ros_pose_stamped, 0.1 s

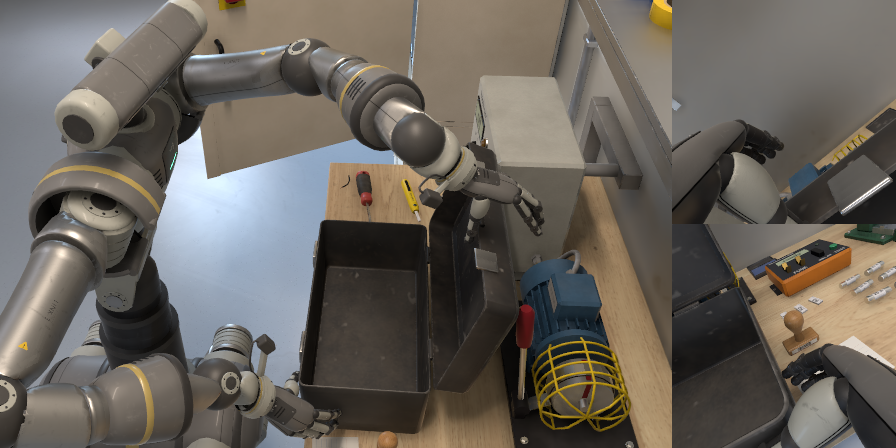R 424 -292 977, 32 74 -59, 74 -58 -34, 76, tips 13 -5 104, 18 83 105, 3 85 105, -10 85 102, -24 84 88. L 697 -178 1241, 24 -4 -97, -97 1 -24, 81, tips 13 10 103, 18 -89 104, 3 -89 105, -11 -90 102, -24 -88 86. Camera 486 -999 1963, -3 75 -66, 100 5 0
right_pose: {position: {x: 0.4240, y: -0.2917, z: 0.9770}, orientation: {x: -0.832, y: -0.320, z: -0.317, w: 0.325}}
right_gripper: {position: 0.0764}
right_thumb: {thumb_x: 0.0127, thumb_y: -0.0051, thumb_z: 0.1044}
right_index: {index_x: 0.0176, index_y: 0.0833, index_z: 0.1055}
right_middle: {middle_x: 0.0034, middle_y: 0.0845, middle_z: 0.1052}
right_ring: {ring_x: -0.0105, ring_y: 0.0845, ring_z: 0.1022}
right_little: {little_x: -0.0236, little_y: 0.0838, little_z: 0.0878}
left_pose: {position: {x: 0.6969, y: -0.1784, z: 1.2413}, orientation: {x: -0.698, y: 0.705, z: -0.099, w: 0.071}}
left_gripper: {position: 0.0806}
left_thumb: {thumb_x: 0.0126, thumb_y: 0.0103, thumb_z: 0.1033}
left_index: {index_x: 0.0177, index_y: -0.0890, index_z: 0.1043}
left_middle: {middle_x: 0.0033, middle_y: -0.0895, middle_z: 0.1053}
left_ring: {ring_x: -0.0105, ring_y: -0.0901, ring_z: 0.1021}
left_little: {little_x: -0.0236, little_y: -0.0879, little_z: 0.0857}

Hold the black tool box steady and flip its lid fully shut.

right_pose: {position: {x: 0.4238, y: -0.2914, z: 0.9771}, orientation: {x: -0.832, y: -0.319, z: -0.316, w: 0.325}}
right_gripper: {position: 0.0583}
right_thumb: {thumb_x: 0.0127, thumb_y: 0.0049, thumb_z: 0.1044}
right_index: {index_x: 0.0176, index_y: 0.0733, index_z: 0.1055}
right_middle: {middle_x: 0.0034, middle_y: 0.0735, middle_z: 0.1052}
right_ring: {ring_x: -0.0105, ring_y: 0.0745, ring_z: 0.1022}
right_little: {little_x: -0.0236, little_y: 0.0788, little_z: 0.0908}
left_pose: {position: {x: 0.6863, y: -0.1770, z: 1.2062}, orientation: {x: -0.700, y: 0.706, z: -0.088, w: 0.059}}
